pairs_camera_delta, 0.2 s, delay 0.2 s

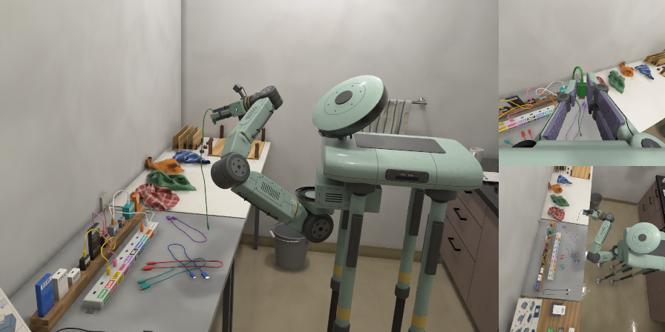R -124 -194 1878, -81 18 56, 51 -26 82, 16. Base. Camera 1734, 4 -95 -31

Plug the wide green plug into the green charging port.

position x=+0 y=+1 z=+1 rotation rx=+0.0 ry=+0.0 rz=-0.1 grip=-15
